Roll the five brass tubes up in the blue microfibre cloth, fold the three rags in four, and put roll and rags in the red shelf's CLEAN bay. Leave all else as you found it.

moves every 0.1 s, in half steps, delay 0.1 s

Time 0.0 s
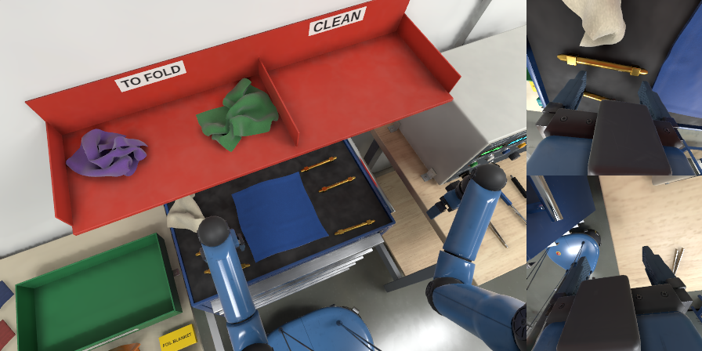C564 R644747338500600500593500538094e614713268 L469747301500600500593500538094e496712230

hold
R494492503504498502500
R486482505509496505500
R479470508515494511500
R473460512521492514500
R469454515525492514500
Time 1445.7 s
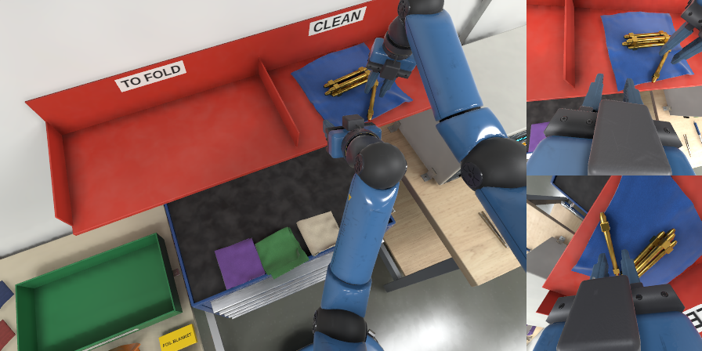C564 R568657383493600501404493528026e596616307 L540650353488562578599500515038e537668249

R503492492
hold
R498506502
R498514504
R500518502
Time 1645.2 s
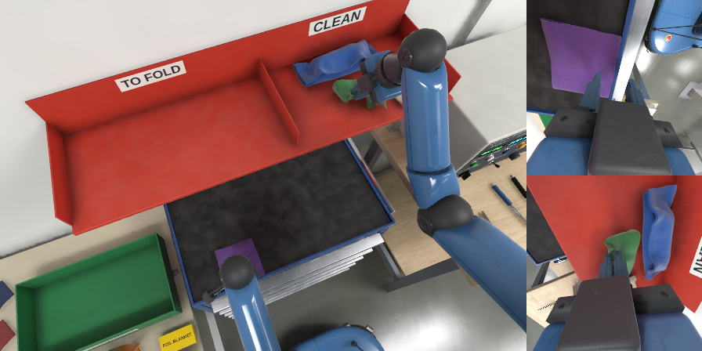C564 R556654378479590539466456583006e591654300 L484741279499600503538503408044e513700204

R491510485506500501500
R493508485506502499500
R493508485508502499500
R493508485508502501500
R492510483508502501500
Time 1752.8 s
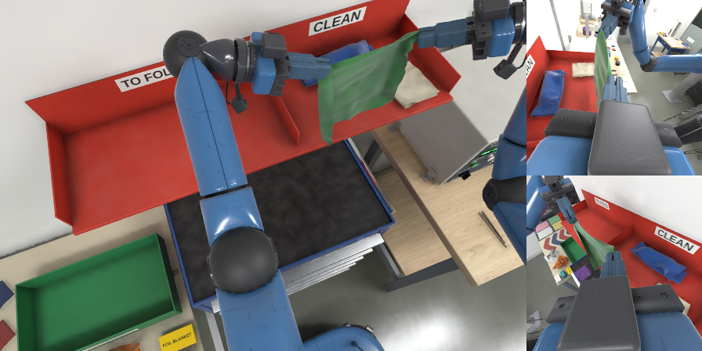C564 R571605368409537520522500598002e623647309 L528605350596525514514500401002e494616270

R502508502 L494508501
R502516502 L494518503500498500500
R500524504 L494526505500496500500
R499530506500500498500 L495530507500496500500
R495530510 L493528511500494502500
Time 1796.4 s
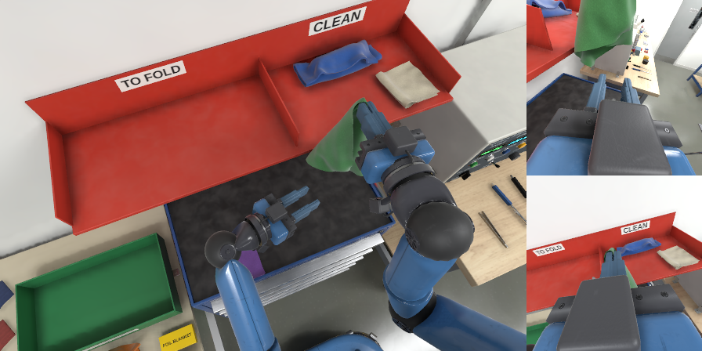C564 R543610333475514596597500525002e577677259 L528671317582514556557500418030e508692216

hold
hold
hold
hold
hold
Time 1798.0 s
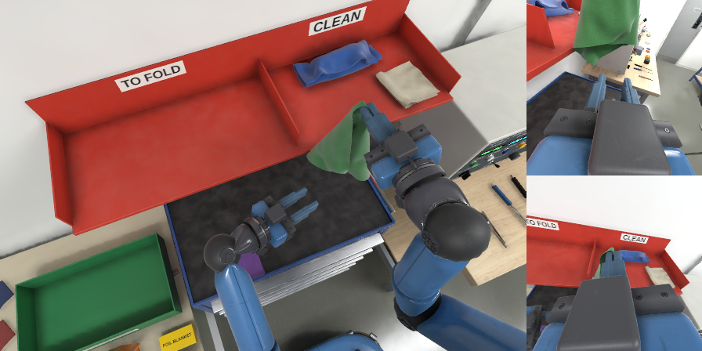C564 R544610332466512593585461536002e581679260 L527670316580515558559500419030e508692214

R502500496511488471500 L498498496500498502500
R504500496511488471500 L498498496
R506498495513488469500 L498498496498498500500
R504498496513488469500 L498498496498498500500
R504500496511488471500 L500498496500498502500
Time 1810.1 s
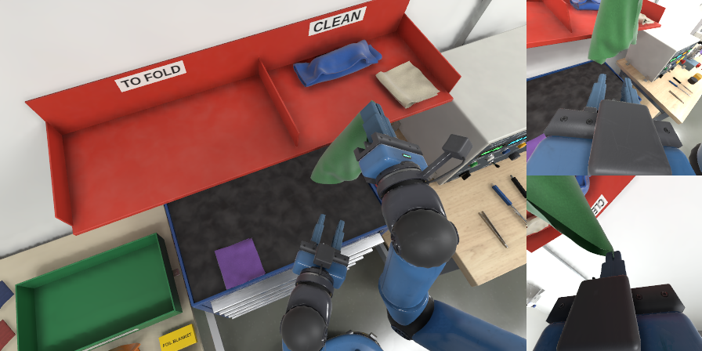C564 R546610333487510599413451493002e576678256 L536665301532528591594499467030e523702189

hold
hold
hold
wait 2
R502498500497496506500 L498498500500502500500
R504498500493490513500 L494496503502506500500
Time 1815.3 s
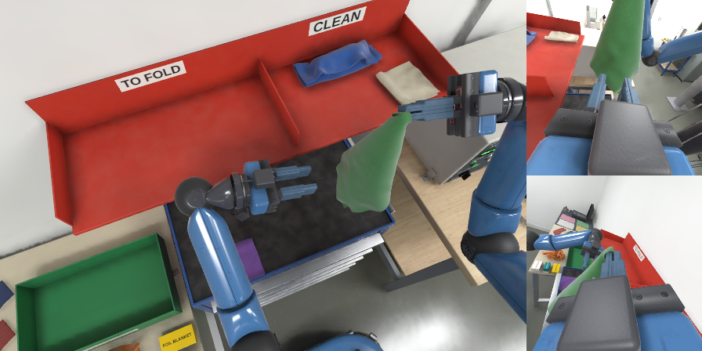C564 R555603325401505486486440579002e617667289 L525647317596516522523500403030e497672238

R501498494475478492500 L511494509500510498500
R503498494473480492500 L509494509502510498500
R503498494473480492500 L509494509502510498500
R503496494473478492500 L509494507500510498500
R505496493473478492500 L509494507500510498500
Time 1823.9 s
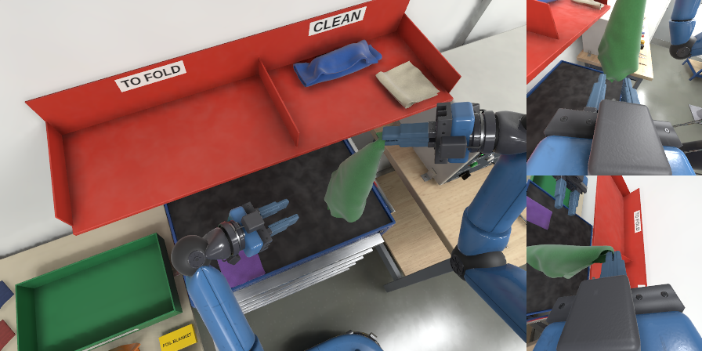C564 R555624328410537522471410532002e613675281 L515669307582528550552499414030e501689216

R498522504530510481500 L499530490496488504500
R499522506530512481500 L497530490496488504500
R499522506531512483500 L497528490498488504500
R498522504529512483500 L497528490498486504500
R498522504528510481500 L499530490498486504500
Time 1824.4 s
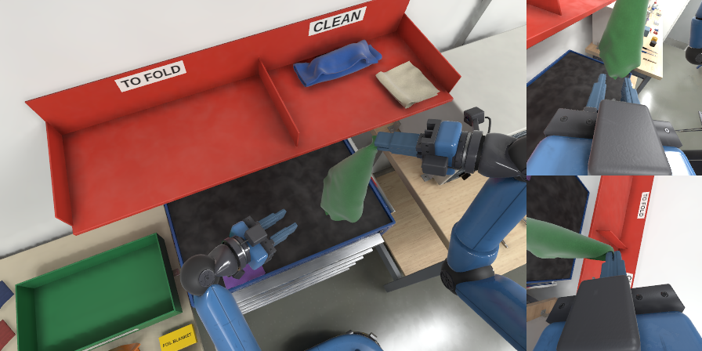C564 R554631330420542543457410508002e609680275 L514677305575531558562499421030e505694208

R496524502524506478500 L505532493498488504500
R496528502520504472500 L510534495496490504500
R496534502513502469500 L514538499496490504500
R494538503509502465500 L518542500496492502500
R494536503509500465500 L520540500496492502500
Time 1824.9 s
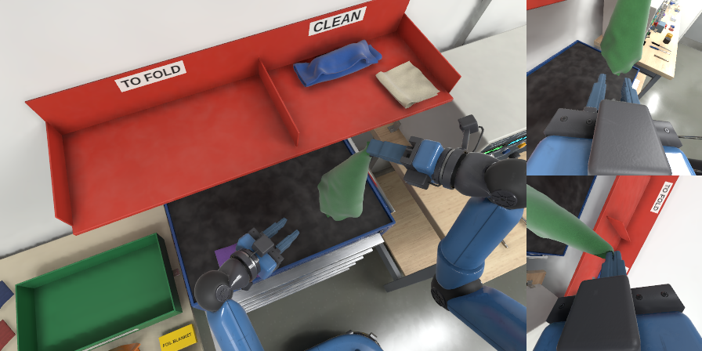C564 R553639331433549556437422493002e604684269 L516686303566536566570500429030e511698200

R494536501509500465500 L520540498496492502500
R496536500509500463500 L520540498498492502500
R496534500509500463500 L520540498498490504500
R496534500509500465500 L520540498496490504500
R496536500509502465500 L518540500496492502500
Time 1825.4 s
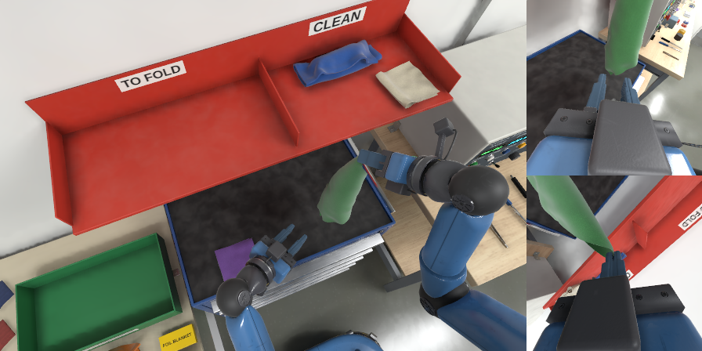C564 R552649331453563561415449487002e596684265 L522698303560539570576500435030e516701193

R496534502509502463500 L518540500496492502500
R496532502509500465500 L518540500496492502500
R496526500507500471500 L516532501498492502500
R498518500506500479500 L512524499498494502500
R500508500503500490500 L506512497
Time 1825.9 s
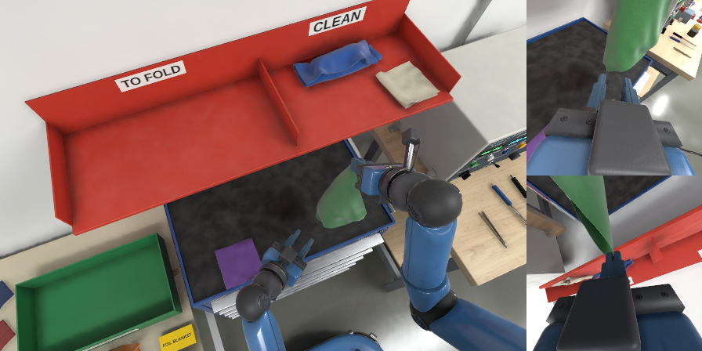C564 R551658332475570567403480485002e591685259 L527709304553543573581500441030e520702187

R500502500502500496500
R500500500
hold
hold
hold
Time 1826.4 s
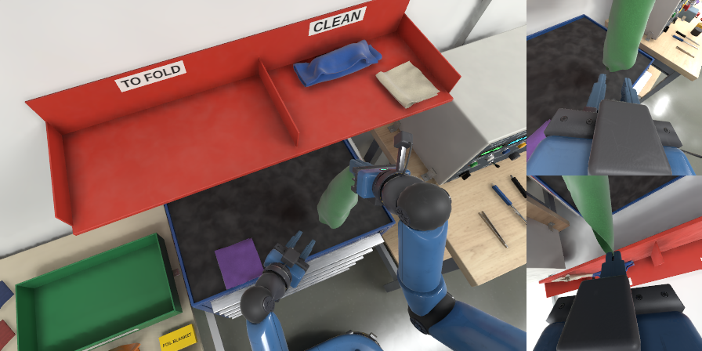C564 R551659332479570568402485484002e590686258 L527710303552544573581500442030e521702186

hold
hold
L500500500
hold
hold
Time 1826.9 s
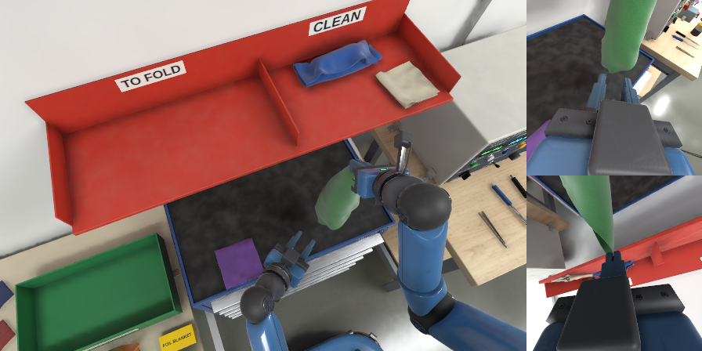C564 R551659332479570568402485484002e590686258 L527710303552544573581500442030e521702186

hold
hold
hold
hold
hold
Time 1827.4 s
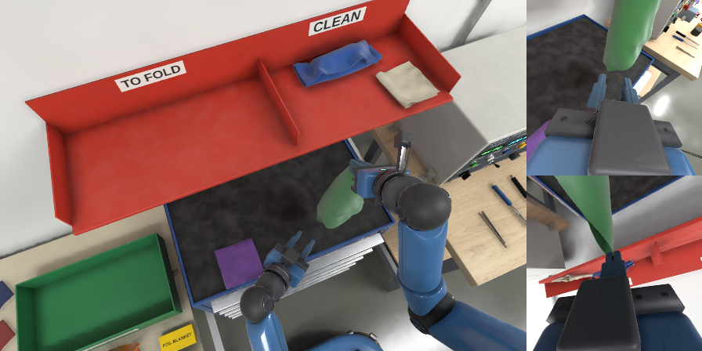C564 R551659332479570568402485484002e590686258 L527710303552544573581500442030e521702186

hold
hold
hold
hold
hold
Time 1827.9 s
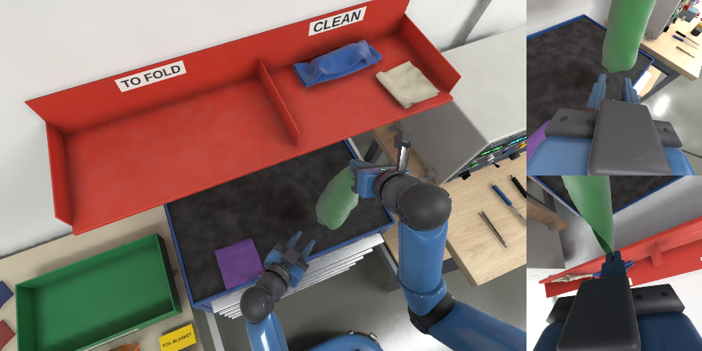C564 R551659332479570568402485484002e590686258 L527710303552544573581500442030e521702186

hold
hold
hold
hold
hold
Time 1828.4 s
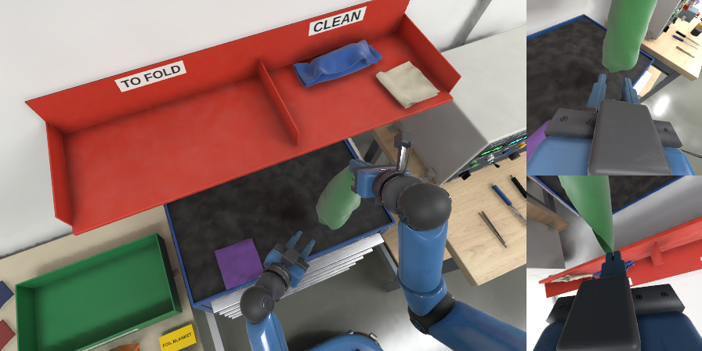C564 R551659332479570568402485484002e590686258 L527710303552544573581500442030e521702186

hold
hold
hold
hold
hold
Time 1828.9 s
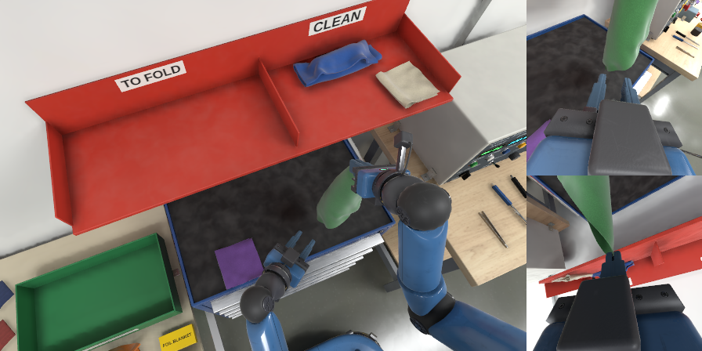C564 R551659332479570568402485484002e590686258 L527710303552544573581500442030e521702186

hold
hold
hold
hold
hold
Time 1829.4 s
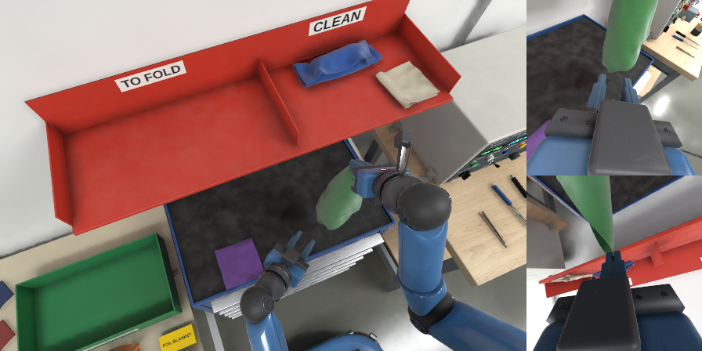C564 R551659332479570568402485484002e590686258 L527710303552544573581500442030e521702186

hold
hold
hold
hold
hold
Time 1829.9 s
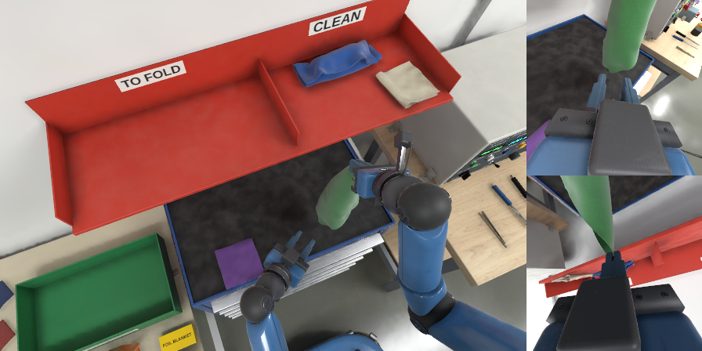C564 R551659332479570568402485484002e590686258 L527710303552544573581500442030e521702186

hold
hold
hold
hold
hold
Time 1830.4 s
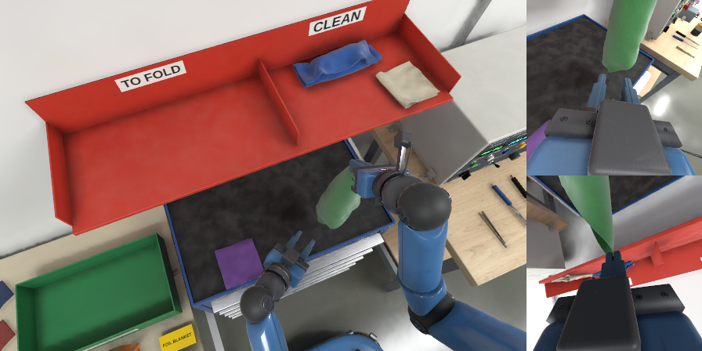C564 R551659332479570568402485484002e590686258 L527710303552544573581500442030e521702186

hold
hold
hold
hold
hold
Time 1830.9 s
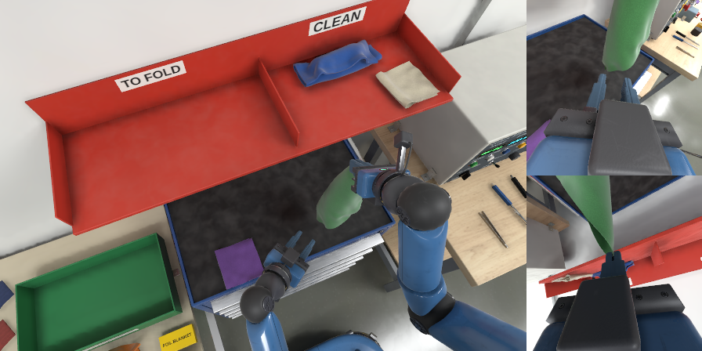C564 R551659332479570568402485484002e590686258 L527710303552544573581500442030e521702186

hold
hold
hold
hold
hold
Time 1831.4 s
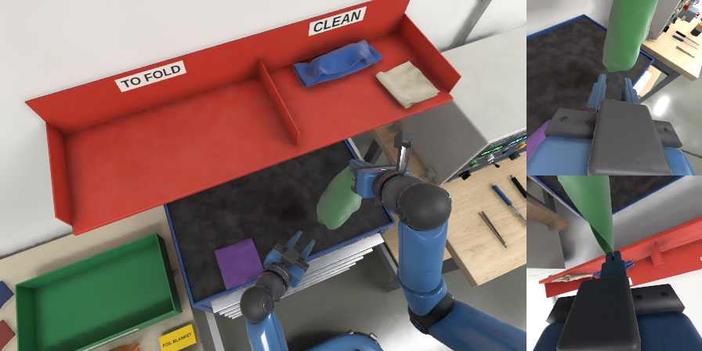C564 R551659332479570568402485484002e590686258 L527710303552544573581500442030e521702186

hold
hold
hold
hold
hold
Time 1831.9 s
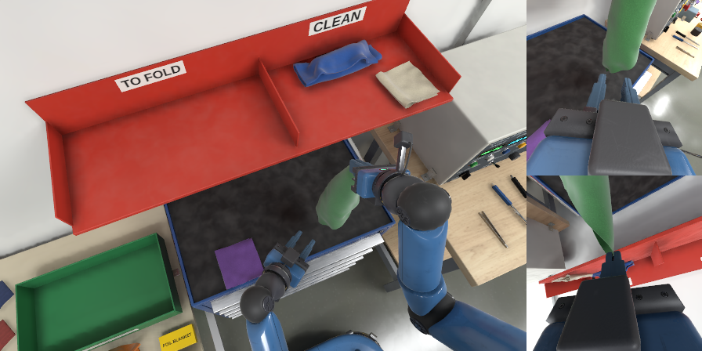C564 R551659332479570568402485484002e590686258 L527710303552544573581500442030e521702186

hold
R494500499500504500500 L506498497500494500500
R486498497500508500500 L514498495502486500500
R480496496502512500500 L519498492502480500500
R476496496502514502500 L523494490504478498500
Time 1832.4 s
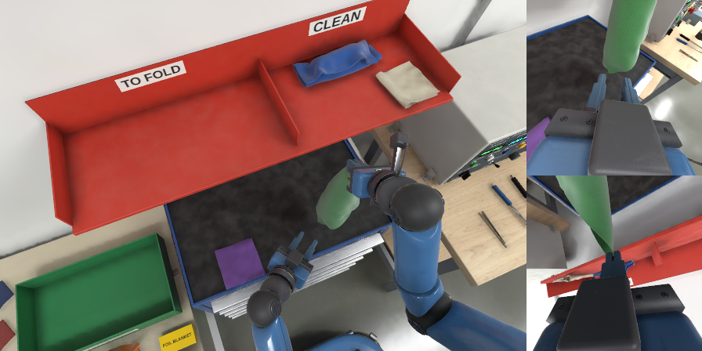C564 R549659332481570569402485488002e589685258 L529710303547543577585500448030e522703183

R472498497502514502500 L525494488504476498500
R472498497502516500500 L527496490502474500500
R474498496502516500500 L528494498504474500500
R474498496502516500500 L530494503504476498500
R474496498502514500500 L533496511502476498500
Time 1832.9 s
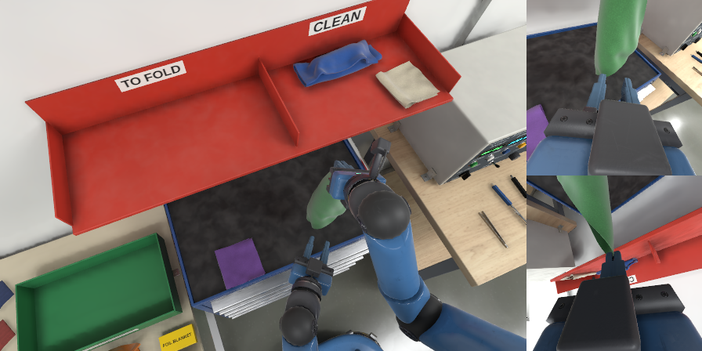C564 R541659331491568573401485503002e582683256 L537709301528540587595500470030e524703173

R476496498502514500500 L533496515502474500500
R476498498502516500500 L534494517504474500500
R476498496502516500500 L533492515504476500500
R482498496502512500500 L527494512502480500500
R486498497500508502500 L521494508502484500500
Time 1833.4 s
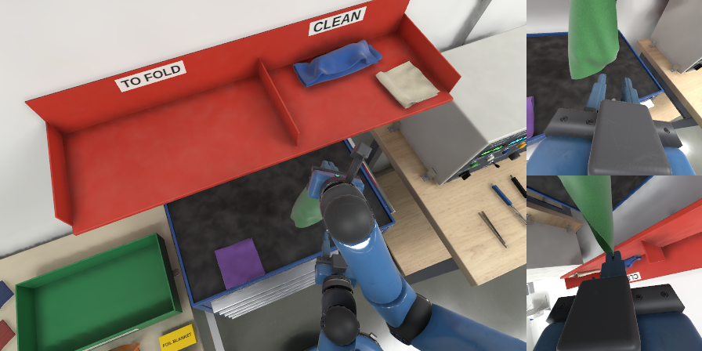C564 R534658330502567574403485517002e575679254 L546707305507538592600500492030e524703174

R492498499 L510498505
R498498498500502500500
hold
hold
hold
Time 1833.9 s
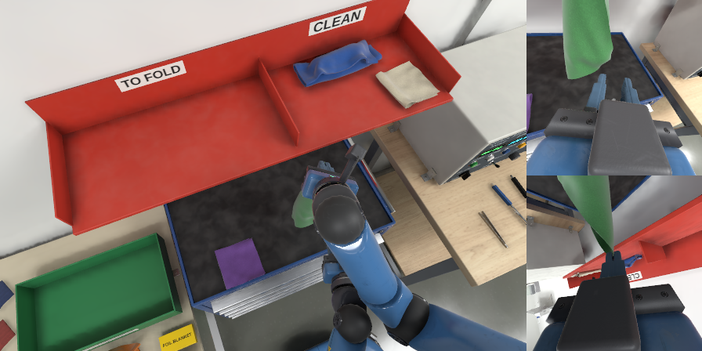C564 R533658330504567574403484520002e573678254 L548707306502537593600500498030e525703177

R500500500
hold
hold
hold
hold
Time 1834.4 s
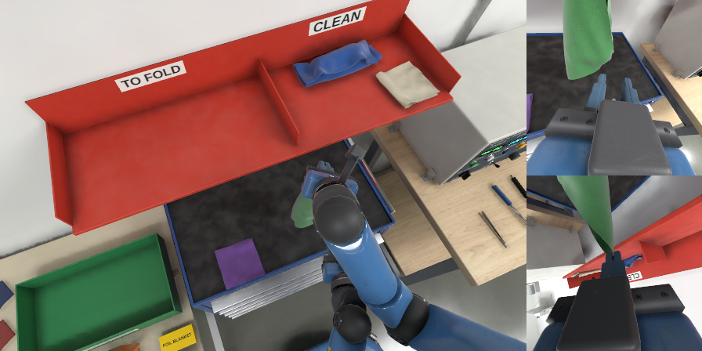C564 R533658330504567574403484520002e573678254 L548707306502537593600500498030e525703177

hold
hold
hold
hold
hold
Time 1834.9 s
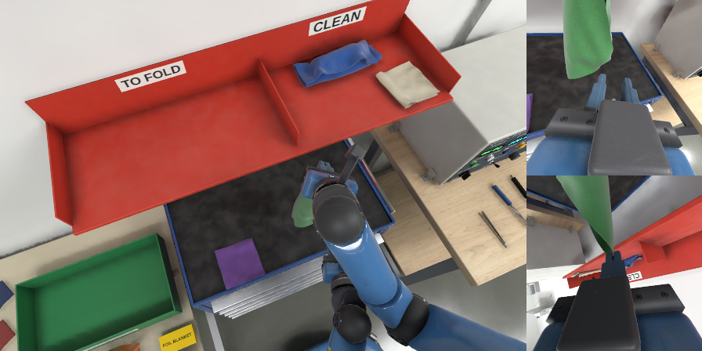C564 R533658330504567574403484520002e573678254 L548707306502537593600500498030e525703177

hold
hold
hold
hold
hold
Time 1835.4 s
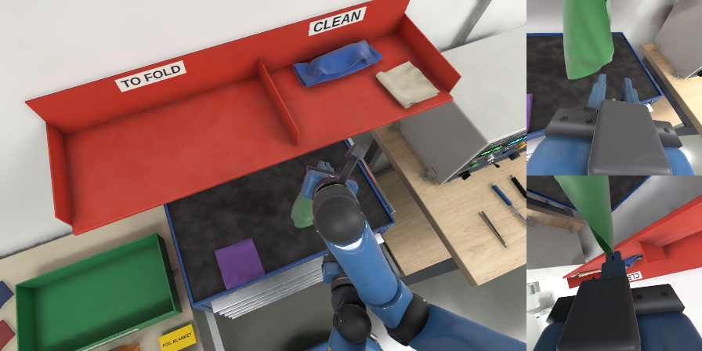C564 R533658330504567574403484520002e573678254 L548707306502537593600500498030e525703177

hold
hold
hold
hold
L497498506500500500514
L491498513
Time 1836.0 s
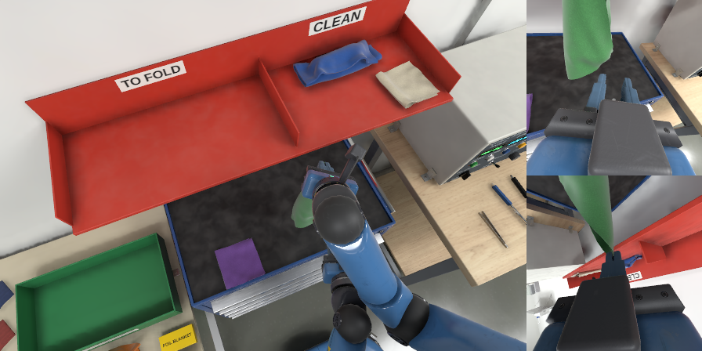C564 R533658330504567574403484520002e573678254 L548707306502537593600500498030e525703177

L484498522500502500500
L480500526
L480498528500502500500
L480496528500504500500
L480498528
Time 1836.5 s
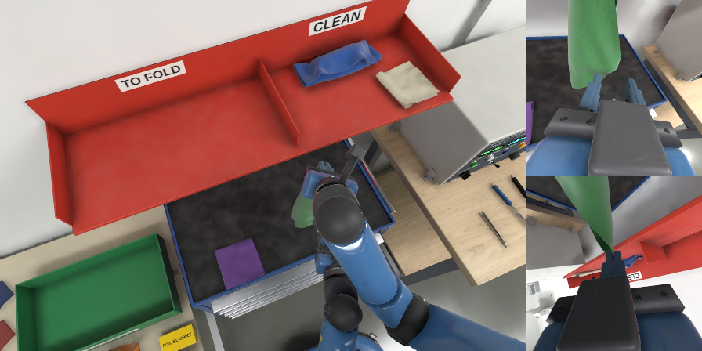C564 R533658330504567574403484520002e573678254 L544707312504537593600500496044e526703181

L485498529500502500500
L489500531500502500500
L491500533500504500500
L493502535
L495500533500502500500
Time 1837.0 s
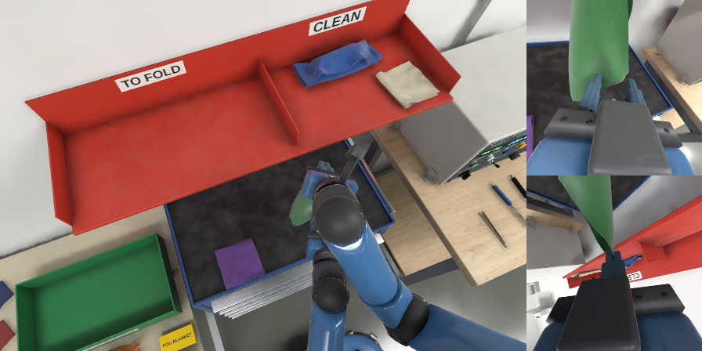C564 R533658330504567574403484520002e573678254 L540707321507537592600500493044e526702189

L496500526500502500500
L498500518500502500500
L499500510
hold
hold
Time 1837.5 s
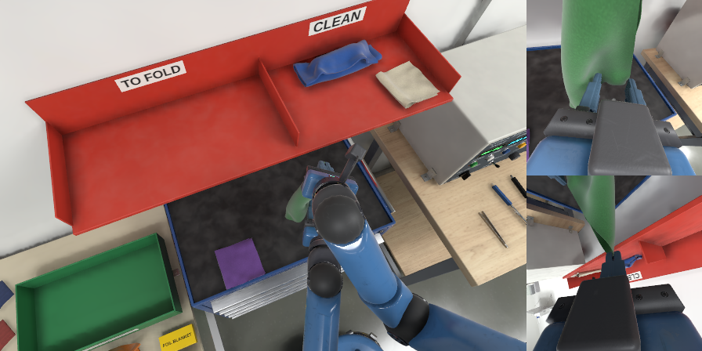C564 R533658330504567574403484520002e573678254 L539707328508537592600500491044e526701195

hold
hold
hold
hold
hold
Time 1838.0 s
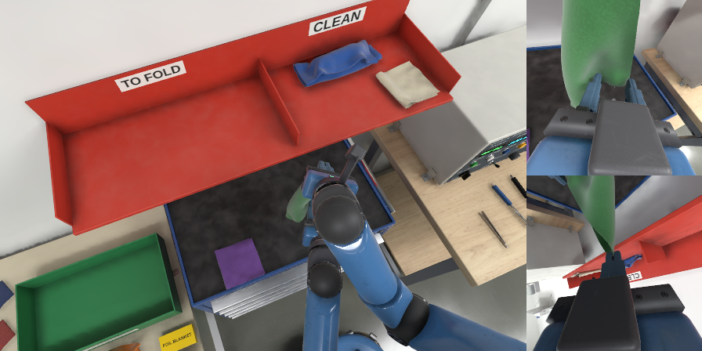C564 R533658330504567574403484520002e573678254 L539707327508537592600500491044e526701195

hold
hold
hold
hold
hold
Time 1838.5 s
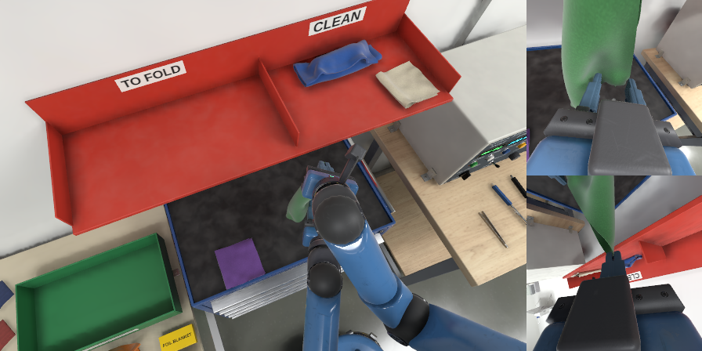C564 R533658330504567574403484520002e573678254 L539707327508537592600500491044e526701195

hold
hold
hold
hold
hold
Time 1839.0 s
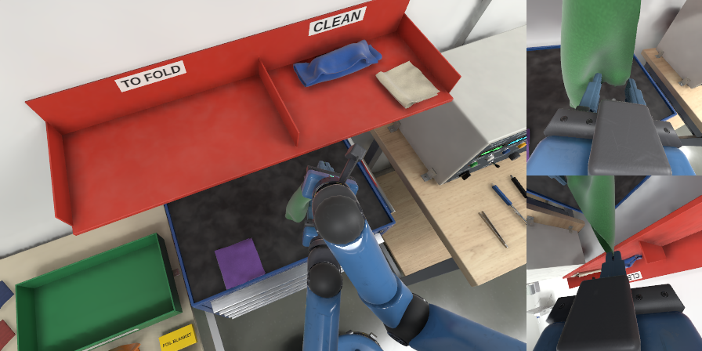C564 R533658330504567574403484520002e573678254 L539707327508537592600500491044e526701195

hold
hold
hold
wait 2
L506498501
L510498505500502500500
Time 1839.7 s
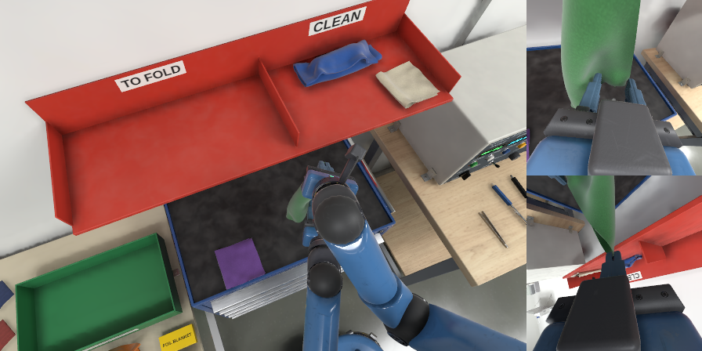C564 R533658330504567574403484520002e573678254 L539707327508537592600500491044e526701195

L515500509
L517500511
L513500515
L506500520
L504500522
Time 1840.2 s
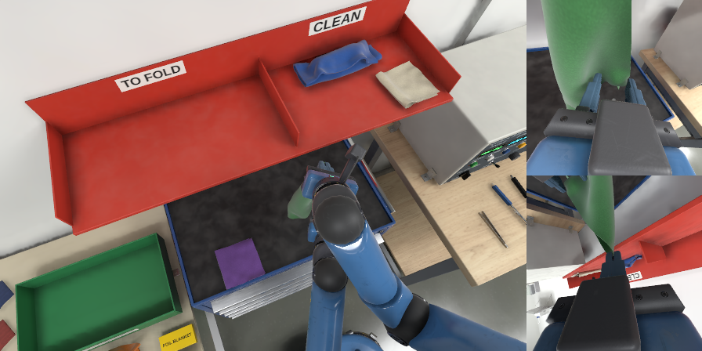C564 R533658330504567574403484520002e573678254 L542707331509537592600500490044e527700198

L502500522
L501502516
L501502512
L501498506
hold
